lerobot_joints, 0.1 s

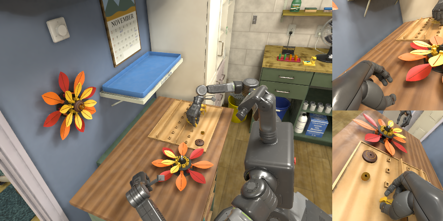R joints 118 69 -106 96 126 -68 -54, 485 -302 36, -7 1 -100, 26 97 -1, 8, tips 15 31 125, 16 63 126, 6 43 74, -10 40 66, -21 39 60. L joints 66 63 -39 100 102 -65 -6, 533 248 63, -8 -37 -93, -78 60 -17, 26, tips 15 -26 124, 24 -68 126, 6 -67 125, -10 -40 66, -21 -39 60. Torso joints 146. Base. Camera 145 752 920, 38 -73 -57, -90 -42 -6
{"right_j1.pos": 118.0, "right_j2.pos": 69.3, "right_j3.pos": -105.9, "right_j4.pos": 96.3, "right_j5.pos": 126.4, "right_j6.pos": -67.7, "right_j7.pos": -54.3, "right_grip.pos": 8, "right_thumb_x.pos": 15.4, "right_thumb_y.pos": 30.7, "right_thumb_z.pos": 124.5, "right_index_x.pos": 15.5, "right_index_y.pos": 63.0, "right_index_z.pos": 125.5, "right_middle_x.pos": 6.4, "right_middle_y.pos": 43.4, "right_middle_z.pos": 74.2, "right_ring_x.pos": -9.9, "right_ring_y.pos": 40.2, "right_ring_z.pos": 66.1, "right_little_x.pos": -21.3, "right_little_y.pos": 38.9, "right_little_z.pos": 59.9, "left_j1.pos": 66.0, "left_j2.pos": 62.8, "left_j3.pos": -39.2, "left_j4.pos": 99.7, "left_j5.pos": 102.3, "left_j6.pos": -65.4, "left_j7.pos": -6.4, "left_grip.pos": 27, "left_thumb_x.pos": 15.0, "left_thumb_y.pos": -26.1, "left_thumb_z.pos": 124.5, "left_index_x.pos": 23.5, "left_index_y.pos": -67.5, "left_index_z.pos": 125.7, "left_middle_x.pos": 6.2, "left_middle_y.pos": -67.4, "left_middle_z.pos": 125.1, "left_ring_x.pos": -9.7, "left_ring_y.pos": -40.0, "left_ring_z.pos": 66.3, "left_little_x.pos": -21.3, "left_little_y.pos": -39.1, "left_little_z.pos": 59.7, "t1.pos": 146.1, "forward.pos": 0.0, "left.pos": 0.0, "turn_left.pos": 0.0}

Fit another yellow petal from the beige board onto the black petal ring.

{"right_j1.pos": 118.1, "right_j2.pos": 69.4, "right_j3.pos": -105.8, "right_j4.pos": 96.4, "right_j5.pos": 126.3, "right_j6.pos": -67.7, "right_j7.pos": -54.2, "right_grip.pos": 5, "right_thumb_x.pos": 15.4, "right_thumb_y.pos": 33.7, "right_thumb_z.pos": 124.5, "right_index_x.pos": 15.5, "right_index_y.pos": 60.0, "right_index_z.pos": 125.5, "right_middle_x.pos": 6.3, "right_middle_y.pos": 43.5, "right_middle_z.pos": 73.9, "right_ring_x.pos": -10.0, "right_ring_y.pos": 39.8, "right_ring_z.pos": 65.8, "right_little_x.pos": -21.0, "right_little_y.pos": 38.8, "right_little_z.pos": 59.9, "left_j1.pos": 66.0, "left_j2.pos": 62.8, "left_j3.pos": -39.2, "left_j4.pos": 99.7, "left_j5.pos": 102.3, "left_j6.pos": -65.4, "left_j7.pos": -6.4, "left_grip.pos": 28, "left_thumb_x.pos": 15.2, "left_thumb_y.pos": -26.5, "left_thumb_z.pos": 124.1, "left_index_x.pos": 23.6, "left_index_y.pos": -67.6, "left_index_z.pos": 126.0, "left_middle_x.pos": 6.2, "left_middle_y.pos": -67.5, "left_middle_z.pos": 125.1, "left_ring_x.pos": -9.7, "left_ring_y.pos": -40.0, "left_ring_z.pos": 66.6, "left_little_x.pos": -21.0, "left_little_y.pos": -39.3, "left_little_z.pos": 59.8, "t1.pos": 146.1, "forward.pos": 0.2, "left.pos": 0.0, "turn_left.pos": 0.0}
